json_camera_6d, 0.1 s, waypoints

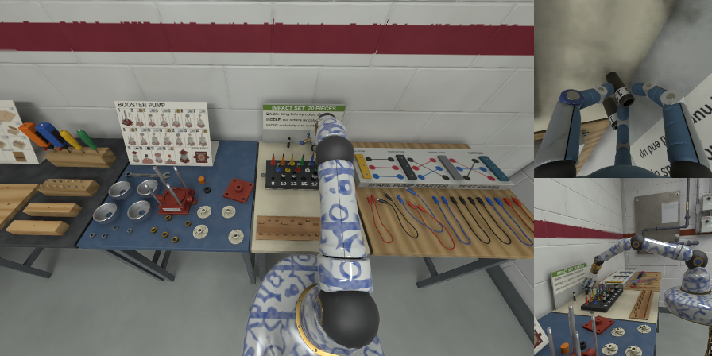R 251 -185 1018, 6 14 99, 11 -99 13, 31, tips 0 -23 147, 21 12 147, -21 12 146. Base. Camera 727, 0 -63 -78
{"arm": {"position": [0.251, -0.185, 1.018], "rotation": [-0.992, -0.095, 0.078, 0.105, -0.986, 0.132], "gripper": 0.031, "thumb": [0.000, -0.023, 0.147], "index": [0.021, 0.012, 0.147], "middle": [-0.021, 0.012, 0.146]}, "base": [0.000, 0.000, 0.000]}

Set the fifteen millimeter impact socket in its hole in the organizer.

{"arm": {"position": [0.251, -0.185, 1.018], "rotation": [-0.992, -0.095, 0.083, 0.106, -0.985, 0.135], "gripper": 0.019, "thumb": [0.000, -0.017, 0.147], "index": [0.014, 0.008, 0.147], "middle": [-0.015, 0.009, 0.146]}, "base": [0.000, 0.000, 0.001]}
